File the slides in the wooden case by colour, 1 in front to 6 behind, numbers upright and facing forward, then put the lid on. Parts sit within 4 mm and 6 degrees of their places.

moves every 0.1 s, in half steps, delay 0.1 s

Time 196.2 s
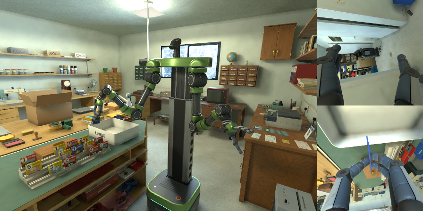C513 R375600591487593466583491444000t500492645i512508646m488507646e452608629 L622600464532531410490595529126t500575645i512426647m488426647e582617574

R539502627497500501500
R539502627
R542502626499500502500
R542504626499500502500
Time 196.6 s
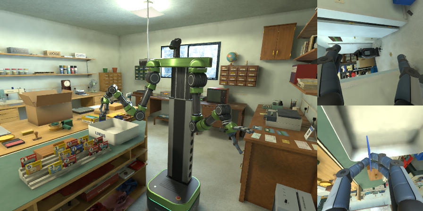C513 R381600613486592464583491444000t500492645i512508646m488507646e459612640 L622600464532531410490595529126t500575645i512426647m488426647e582617574

R544504627
R544504627497500501500
R544504627
R544504627497500501500
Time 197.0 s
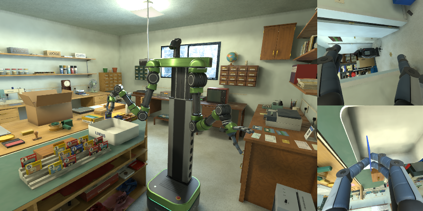C513 R389601638485592463583491445000t500492645i512508646m488507646e467615648 L622600464532531410490595529126t500575645i512426647m488426647e582617574

R544502627
R544504627499500502500
R544504625499500502500
R546504627
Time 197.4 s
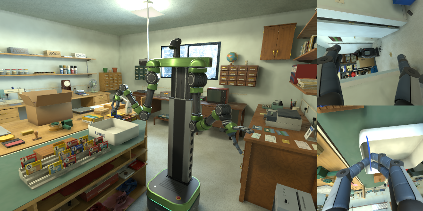C513 R395602657484591462583491445000t500492645i512508646m488507646e472615653 L622600464532531410490595529126t500575645i512426647m488426647e582617574

R544508625497500501500
R540530613
R532554593
R523566558
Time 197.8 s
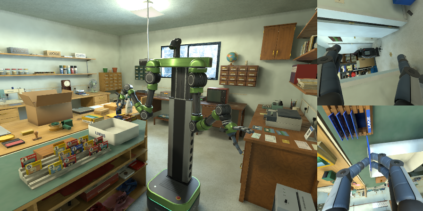C513 R402605678484590461583491445000t500492645i512508646m488507646e476616657 L622600464532531410490595529126t500575645i512426647m488426647e582617574

R511562529
R504544508
R502526501
R500512500
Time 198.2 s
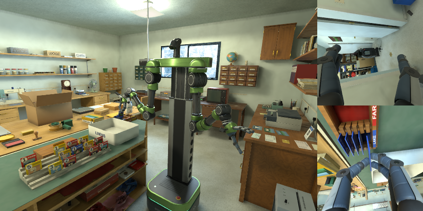C513 R404615683484591461583491445000t500492645i512508646m488507646e481617654 L622600464532531410490595529126t500575645i512426647m488426647e582617574

hold
hold
hold
hold
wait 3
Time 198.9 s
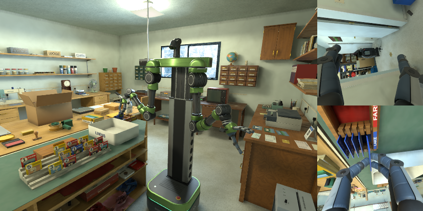C513 R404616683484591461583491445000t500492645i512508646m488507646e481617653 L622600464532531410490595529126t500575645i512426647m488426647e582617574

R503500499
hold
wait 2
R501506504499498502500
R500514506499496504500
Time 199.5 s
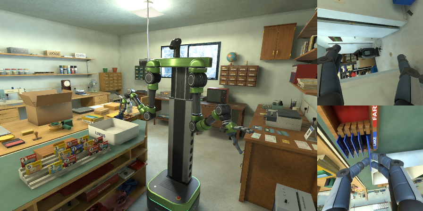C513 R404616682484591461583491445000t500492645i512508646m488507646e481617653 L622600464532531410490595529126t500575645i512426647m488426647e582617574

R502520507499496504500
R503522505
R504518506
R504512506
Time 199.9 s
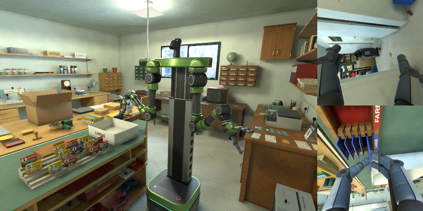C513 R404619683483590460584492447000t500492645i512508646m488507646e483617652 L622600464532531410490595529126t500575645i512426647m488426647e582617574

R504510506503500499500
R501512503505500497500
R499516497508500494500
R498520493513500494500
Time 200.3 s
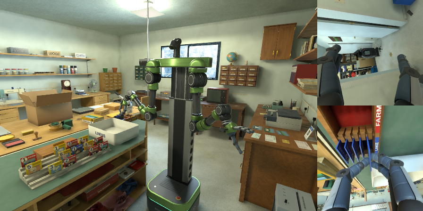C513 R404621684484591462584493447000t500492645i512508646m488507646e484617651 L622600464532531410490595529126t500575645i512426647m488426647e582617574

R498522489515500494500
R496522488516500495500
R495520490514500496500
R496516492510500495500
